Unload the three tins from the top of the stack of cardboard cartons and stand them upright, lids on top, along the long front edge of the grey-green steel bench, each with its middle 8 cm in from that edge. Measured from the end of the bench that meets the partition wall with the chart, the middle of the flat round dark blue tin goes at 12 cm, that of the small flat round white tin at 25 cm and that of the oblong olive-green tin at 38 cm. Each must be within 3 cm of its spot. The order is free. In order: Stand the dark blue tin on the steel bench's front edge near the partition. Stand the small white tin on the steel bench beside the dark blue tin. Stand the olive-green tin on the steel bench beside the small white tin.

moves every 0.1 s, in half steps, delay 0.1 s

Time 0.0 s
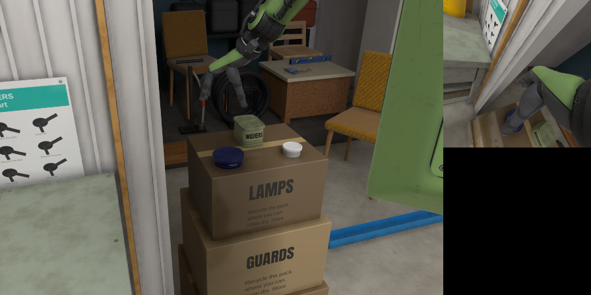C526 R503584485500600500411500545096t515488623i521606624m504606625r487607622e565485443

hold
Rt500499499i500502499
Rt500492497i500509496m500505498r500503499
Rt499485492i500515492m500512493r500509495
Rt500480487i500521486m500520486r500515490
Rt500484487i500518486m500515489r500516488
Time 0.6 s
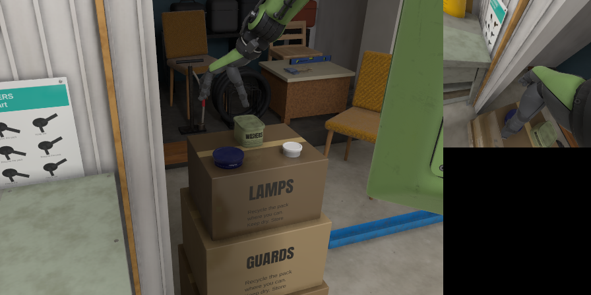C526 R503584485500600500411500545096t515477618i521615620m504615621r487613619e565485443

Rt499491492i500511489m500510491
Rt500495495m500506494r500508493
Rt501498498m500504497r500506495
Rt501500500i500498502m500500501r500502499
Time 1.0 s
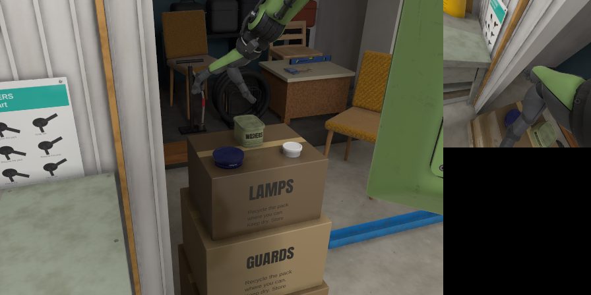C526 R503584485500600500411500545096t514464607i521630607m504629609r487628607e565485443

R503496502505502504500t500508507i500489509m500490509r500490509
R511492506512504511500t500513510i500487510m500488510r500488510
R517488508520506517500t500507506i500497501m500499500r500494504
R521484508526508519500t500512506i500494502m500497499r500497502
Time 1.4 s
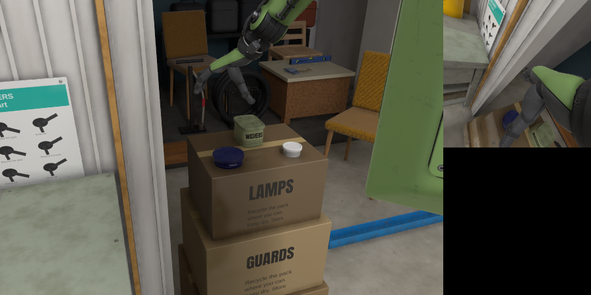C526 R504583486495600506412492547096t515473615i521619616m504620617r487620614e574487443

R524480508527510518500t500498498i500498502m500497502
R522478507527512518500t500498498i500499502m500497503
R518478509527514518500t500497498i500499501m500497503
R517480510528516516500t500502502m501500500
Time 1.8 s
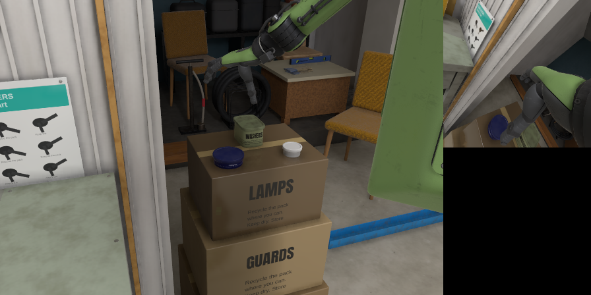C526 R508578489482595527419470550096t515474615i521618617m504619617r487618615e592497442

R516478512528518513500t500509504i500493503m500496501
R512478514527520511500t500501501i500500501m500499501
R507476518526524509500t500504502i500499501m500499501
R499476522522526504500t500510504i500496502m500497502
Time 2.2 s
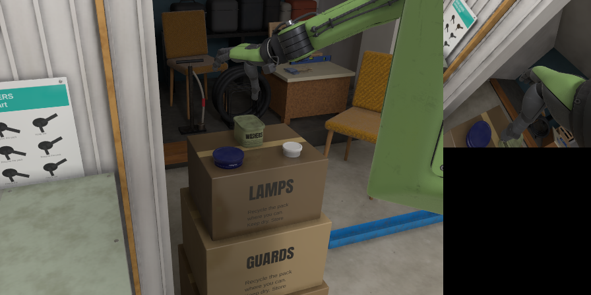C526 R511573493479585548430453553096t515479618i521615619m504617619r487618615e605520437

R490476523518528499500t500498499i500501499m500501500
R482472527515528494500
R476468532508528489500i500504498m500502499
R475462536501528486500
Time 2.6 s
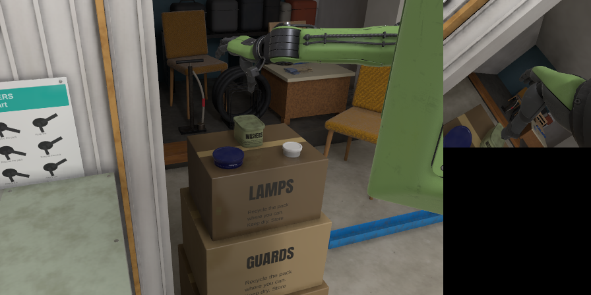C526 R510567499493579561441447561096t515479618i521616618m504617619r487618615e596548431

R475458539493526482500i500501500
R479454542487522480500
R484454541483518480500
R489458537480512480500
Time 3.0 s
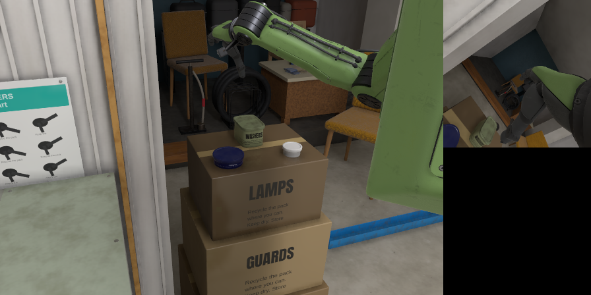C526 R504559507514583555447460575096t515477617i521617618m504617619r487618615e569555431

R491464528481508486500
R494470518483504490500
R497482508489502492500
R500492503
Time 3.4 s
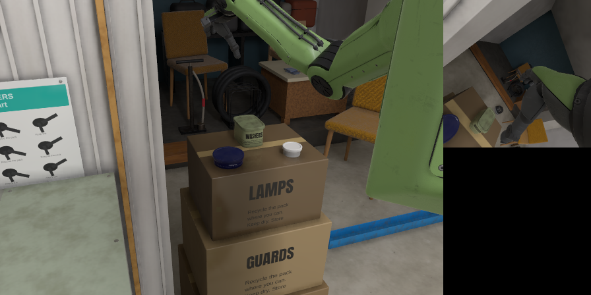C526 R503553512526587541448477582096t515477617i521617618m504617619r487618615e555549433

R500498500500500500500
hold
hold
R500502500
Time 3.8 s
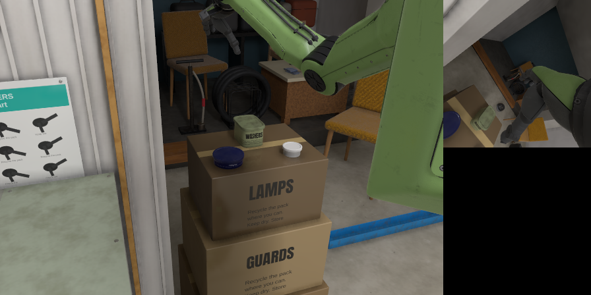C526 R503552512527588540448478582096t515477617i521617618m504617619r487618615e555549433

R500508500e503508500
R501516498e502518501
R501524498e500526500
R500530500e500532500
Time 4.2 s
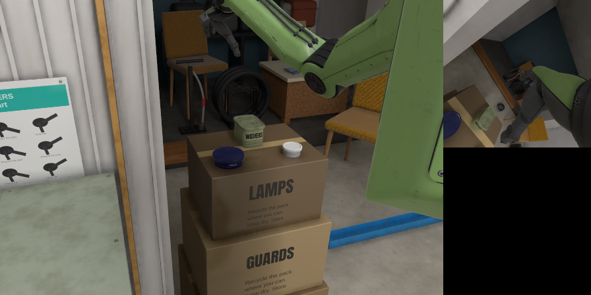C526 R503555512527587540448478582096t515477617i521617618m504617619r487618615e555552433

R500538500e500538500
R500544500e501544498
R500550500e501546498
R500552500e501546498
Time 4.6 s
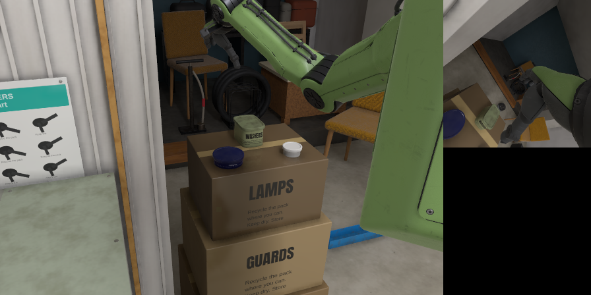C526 R503564512527587541448478582096t515477617i521617618m504617619r487618615e555561433

R498544499e501544498
R498542499e500542500
R498542499e500542500
R500540500e500540500
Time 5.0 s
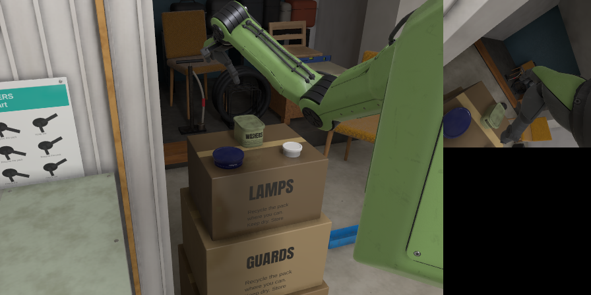C526 R503574512527588540448478582096t515477617i521617618m504617619r487618615e556571433

R500538500e500540500
R500542500e500542500
R500540500e500542500
R500540500e500542500
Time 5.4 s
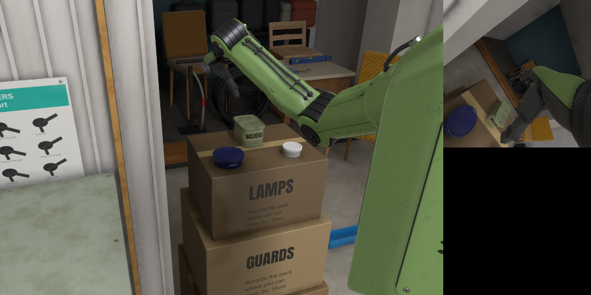C526 R503584512527588540448478582096t515477617i521617618m504617619r487618615e555580433

R500540497e500542500
R500542497e501542498
R500540500e500540500
R500538500e500540500
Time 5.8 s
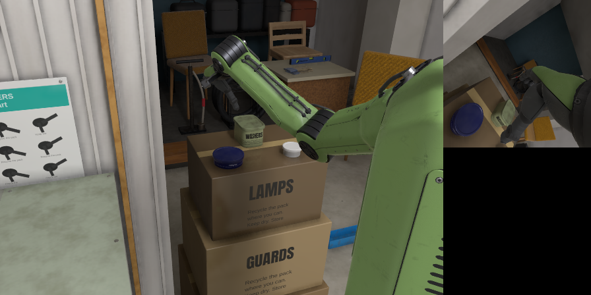C526 R503593512527587540448478582096t515477617i521617618m504617619r487618615e556589433

R500540500e500540500
R500540500e500540500
R500542500e500540500
R500538500e500540500
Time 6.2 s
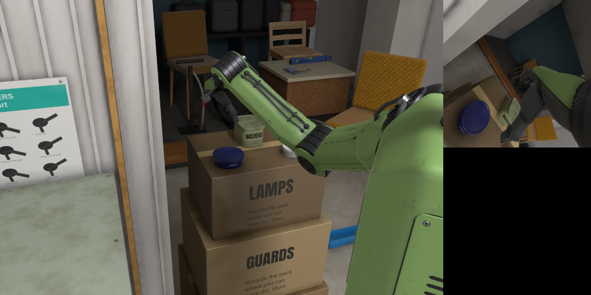C526 R503602512527587540448478582096t515477617i521617618m504617619r487618615e556598433

R498540499e500540500
R498536499e500538500
R500536500e500538500
R500540500e500540500
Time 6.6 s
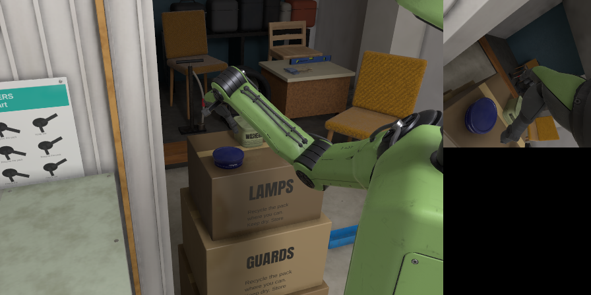C526 R503610512527588540448478582096t515477617i521617618m504617619r487618615e555607433

R500540500e500540500
R500538500e500540500
R501538498e500540500
R500540497e500540500
